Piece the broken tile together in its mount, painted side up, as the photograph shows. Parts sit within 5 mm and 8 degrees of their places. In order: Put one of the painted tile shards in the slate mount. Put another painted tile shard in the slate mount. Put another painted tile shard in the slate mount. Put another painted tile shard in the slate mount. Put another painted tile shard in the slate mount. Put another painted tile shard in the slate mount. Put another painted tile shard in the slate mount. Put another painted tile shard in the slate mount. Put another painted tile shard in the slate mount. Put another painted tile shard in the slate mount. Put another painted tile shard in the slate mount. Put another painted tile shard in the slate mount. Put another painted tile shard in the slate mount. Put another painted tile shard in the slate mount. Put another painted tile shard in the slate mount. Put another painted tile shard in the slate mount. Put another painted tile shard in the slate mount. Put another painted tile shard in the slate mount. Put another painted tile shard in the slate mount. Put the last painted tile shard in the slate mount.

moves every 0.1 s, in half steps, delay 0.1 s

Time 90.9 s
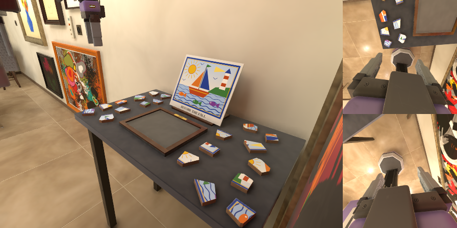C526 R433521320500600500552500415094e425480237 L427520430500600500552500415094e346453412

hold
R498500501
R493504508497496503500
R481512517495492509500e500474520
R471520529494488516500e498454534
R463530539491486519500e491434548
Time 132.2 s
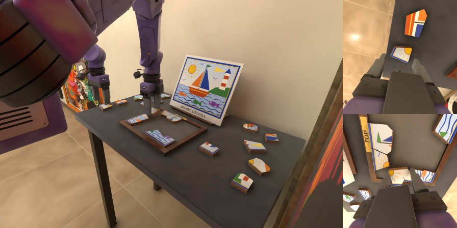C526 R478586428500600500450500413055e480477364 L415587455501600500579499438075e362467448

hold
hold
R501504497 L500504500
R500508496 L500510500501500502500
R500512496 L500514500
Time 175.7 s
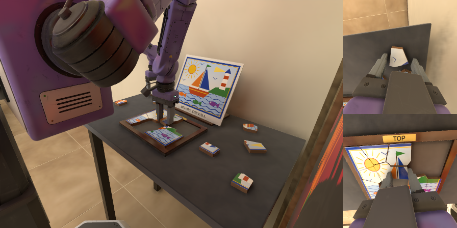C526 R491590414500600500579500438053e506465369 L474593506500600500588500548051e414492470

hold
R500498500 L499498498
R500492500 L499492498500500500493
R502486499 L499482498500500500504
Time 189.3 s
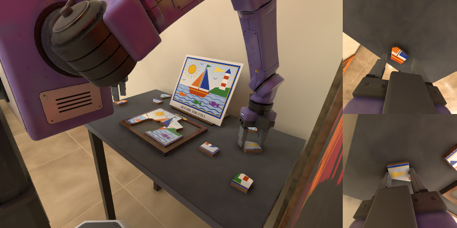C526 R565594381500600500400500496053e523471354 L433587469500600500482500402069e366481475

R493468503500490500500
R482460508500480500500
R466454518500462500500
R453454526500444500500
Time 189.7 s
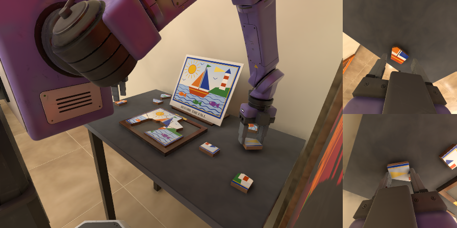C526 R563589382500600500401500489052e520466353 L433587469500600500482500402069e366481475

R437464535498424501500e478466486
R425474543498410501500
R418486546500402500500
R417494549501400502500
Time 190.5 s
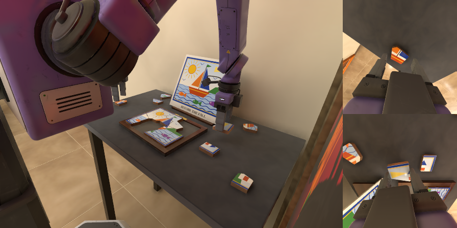C526 R540583395500600500455500411052e515460352 L433587469500600500482500402069e366481475

R416500547500398500500e498504510
R416500547500400500500e498506514
R414498548500400500500e500510515
R416500547500402500500e502512519
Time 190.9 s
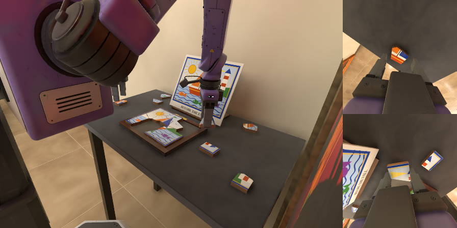C526 R526583403501600500512500401052e514460355 L433587469500600500482500402069e366481475

R425504543501410502500e503516521
R437506535501422502500e503516521
R451512527501440502500e503518521
R465514520500458500500e502516519
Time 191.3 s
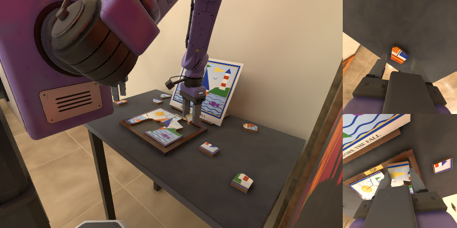C526 R514583410500600500558500419052e514463358 L433587469500600500482500402069e366481475

R479514512500474500500
R488510508500486500500
R495506502
hold
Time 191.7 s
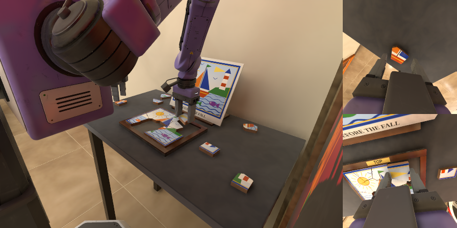C526 R510586412500600500570500429052e515465360 L433587469500600500482500402069e366481475

hold
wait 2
R499504498500498500500 L500504500
R501508497500496500500 L502508499
R501514497 L502514499
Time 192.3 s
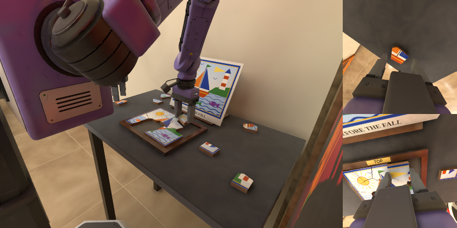C526 R510586412500600500571500429052e515465360 L433588469500600500482500402069e367481475

R500516500 L502516499
R497512499 L500518500e505514506
R494508501 L500520500
R493504499 L500518500
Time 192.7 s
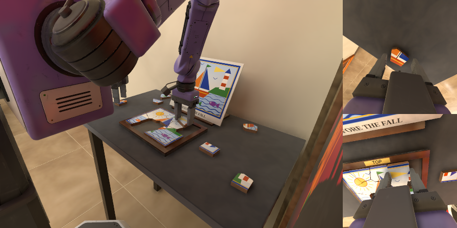C526 R510588412500600500572500430052e515466362 L433590469500600500482500402069e368483476

R496504500 L499516498
R497504499 L499512498
R500506500 L499510498
L500508500
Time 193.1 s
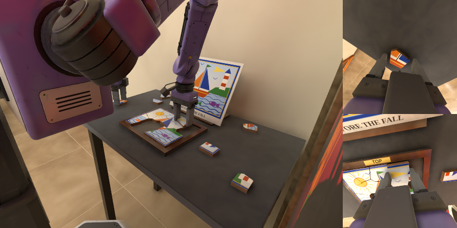C526 R509589412500600500571500430052e514466362 L433593469500600500482500402069e369484476

R500504500500500500510 L500504500500500500479
R500502500500500500508 L500502500
hold
hold
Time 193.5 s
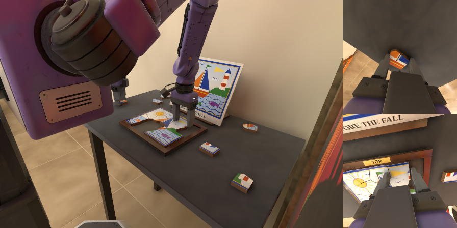C526 R509590412500600500571500430060e514467363 L433593469500600500482500402053e369484476

R500498500
R500492500 L500492500500500500492
R501486497500502500500 L504482498500498500500
R507480486500508500500 L516470493500492500500
R514480467500518500500 L533460481500484500500
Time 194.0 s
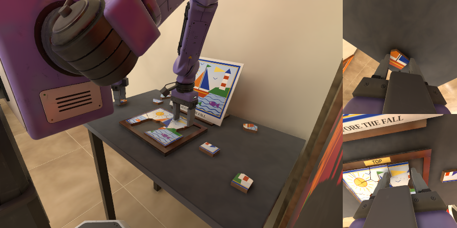C526 R509588411500600500571500429060e514466362 L433591469500600500484500401053e369483476

R526480442500534500500 L559456466500470500500
R540482418500548500504e499464445 L586454452500458500500e585462483
R554486392500564500500e498460433 L611464434500442500500e619462477
R563490372500576500500e499460426 L627476416500432500500e642466464
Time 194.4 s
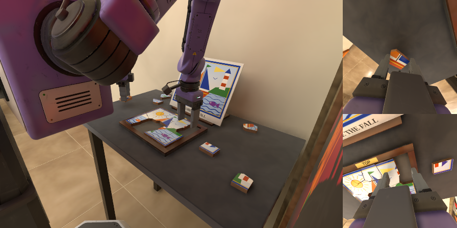C526 R515585400500600500552500415064e514460354 L445584463500600500505500400053e382476474

R568496359500584500500e496464425 L630486399499424498500e655470449
R570498354500588500500e498470424 L627494387499422498500e651474436
R571500351500588500500e499476426 L614498378499422498500e642478420
R570498354498588501500e501482425 L603500369499422498500e632480409
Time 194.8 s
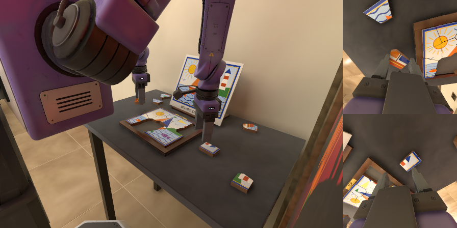C526 R526585377500600501506501400064e514454341 L466583446499600500546501411053e407471464

R569498352497588499500e502486422 L589500358499422498500e620482397
R568500355497588499500e503492424 L578500352499422498500e605484388
R563504368497580499500 L563502359499430498500e588488389
R554506387499568498500 L549506376499438498500e571496400
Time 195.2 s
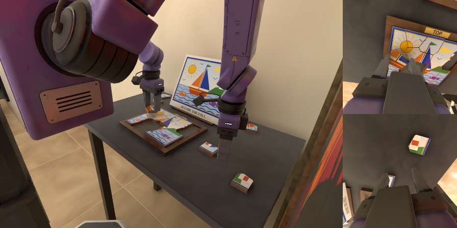C526 R538585354500600501459500409064e515453328 L480583423499600500579501439053e425469447

R542508413497550499500 L536512405499454498500e552502421
R531510438497536499500 L524514432499466498500e538506443
R520510462498522501500 L515514460499480498500
R512508479500514500500 L508512479499488498500
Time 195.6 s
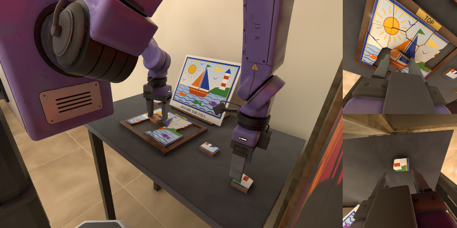C526 R544586342500600500438500422064e516454322 L485585409500600500591500458053e433469436

R505506491
L500504496500498500500
hold
hold
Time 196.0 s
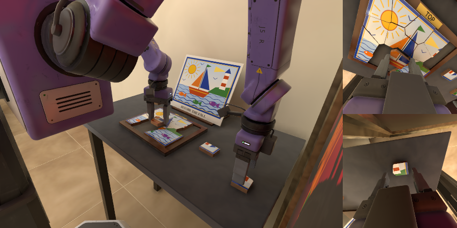C526 R544587341500600500435500424064e517455321 L485586408500600500592500460053e434470434

hold
R500504500 L498502501
R498508501 L498506501
R498514501 L498512501
R498516501 L500514500e505514506
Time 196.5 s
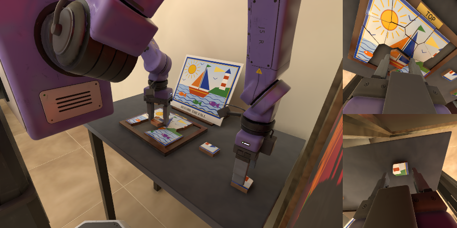C526 R544588341500600500435500424064e518455322 L485587408500600500592500460053e434470434

R500518500497500499500 L503512501e506518513
R500520500 L504508500e503518516
R500518500 L505504502e503514512
R498516501 L504504500
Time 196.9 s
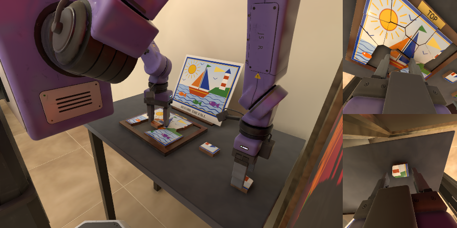C526 R544591341500600499435500424064e520457325 L486588408500600500592500460053e435473436

R500512500 L503504501
R499510498 L502506499
R499508498
R498504501500500500478 L500504500500500500510
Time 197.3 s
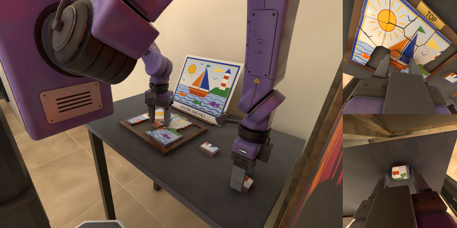C526 R544593341500600499435500424064e521459326 L486589408500600500592500460053e435474436

R498502501 L498502501500500500508
hold
hold
R500500500500500500492 L500498500
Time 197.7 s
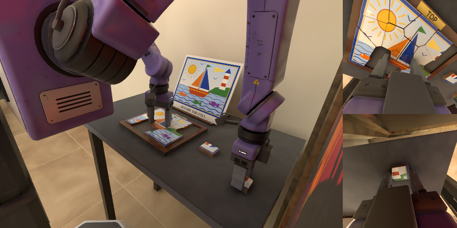C526 R544593341500600499435500424048e521459326 L486590408500600500592500460061e435474436

R500492500 L500492500
R498482501500498500500 L501486502500502500500
R493470510500492500500 L500480513500508500500
R487460519500484500500 L499478531500518500500
R475456538500472500500 L496480559500536500500
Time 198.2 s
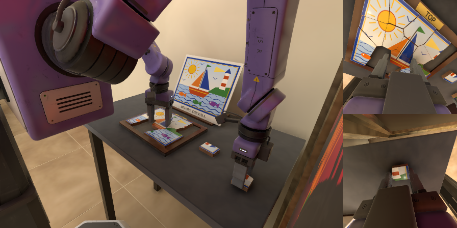C526 R543590341500600499437500422048e518456325 L486588409500600500591500458061e434473438

R465456553500460500500 L495482586500552500510
R454466572500446500500 L492486613500568500500e449526596
R444476585500434500500 L486492634500580500500e436536606
R439488594501428502500 L483496646500586500500e428544608
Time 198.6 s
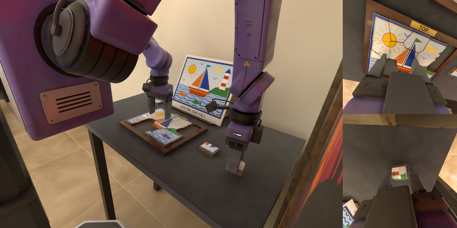C526 R538584350501600499457500410048e513451328 L485585423500600500574500433071e426475452

R438494596501426502500 L481500651501590502500e423546597
R438498596501426502500 L481500651501592502500e424552585
R438500594501426502500 L484502652503592501500e428558574
R436500595500426500500 L490500652502592499500
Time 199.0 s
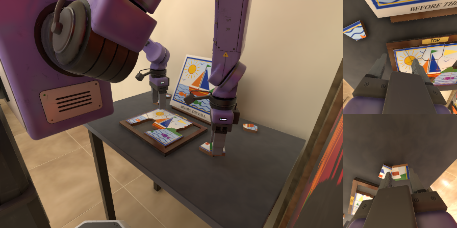C526 R528583366501600499498499400048e512452336 L482584447500600499533500405071e414484467

R436500595500426500500e505514548 L495500652502592499500
R437500597501426502500e506518546 L505500651500594500500
R438502594501428502500e509522544 L514502647500592500500
R444504585501434502500 L523504632500582500500
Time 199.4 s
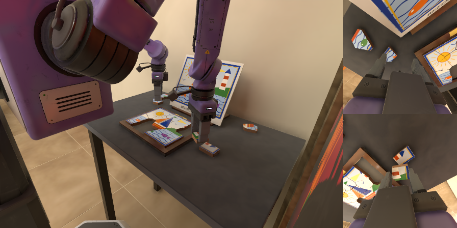C526 R517583381501600499539499408048e512454344 L482584472500600499481499402071e406494474

R454508574501444502500 L530506614502570499500
R464512556501456502500 L528510586502554499500
R474514540501468502500 L526510561502540499500
R484514523502480499500 L518510536502526499500
